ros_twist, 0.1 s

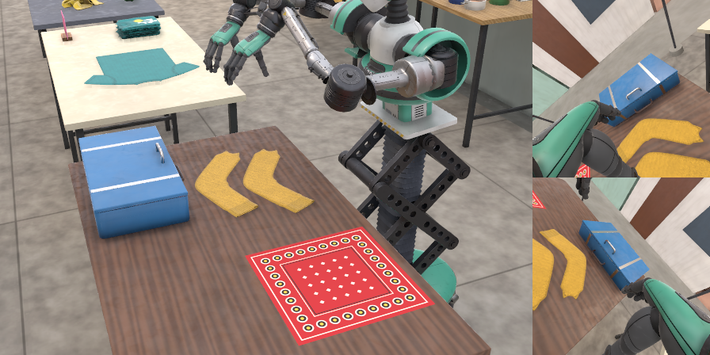R 463 -348 261, 0 3 -100, 92 38 1, 96, tips 15 -12 123, 21 106 124, 4 106 125, -13 107 122, -28 104 102. L 492 -70 321, 0 0 -100, -100 0 0, 96, tips 15 12 123, 21 -106 124, 4 -106 125, -13 -107 122, -28 -104 102. Base. Camera 1061 1548 960, -31 -81 -50, -93 37 -2

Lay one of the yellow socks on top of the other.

right_twist: {linear: {x: 0.131, y: 0.198, z: -0.201}, angular: {x: 0.00, y: -0.06, z: 0.64}}
right_gripper: {position: 0.096}
right_thumb: {thumb_x: 0.000, thumb_y: 0.000, thumb_z: 0.000}
right_index: {index_x: 0.000, index_y: 0.000, index_z: 0.000}
right_middle: {middle_x: 0.000, middle_y: 0.000, middle_z: 0.000}
right_ring: {ring_x: 0.000, ring_y: 0.000, ring_z: 0.000}
right_little: {little_x: 0.000, little_y: 0.000, little_z: 0.000}
left_twist: {linear: {x: 0.000, y: 0.000, z: 0.000}, angular: {x: 0.00, y: 0.00, z: 0.00}}
left_gripper: {position: 0.096}
left_thumb: {thumb_x: 0.000, thumb_y: 0.000, thumb_z: 0.000}
left_index: {index_x: 0.000, index_y: 0.000, index_z: 0.000}
left_middle: {middle_x: 0.000, middle_y: 0.000, middle_z: 0.000}
left_ring: {ring_x: 0.000, ring_y: 0.000, ring_z: 0.000}
left_little: {little_x: 0.000, little_y: 0.000, little_z: 0.000}
cmd_vel: {linear: {x: 0.000, y: 0.000}, angular: {z: 0.00}}
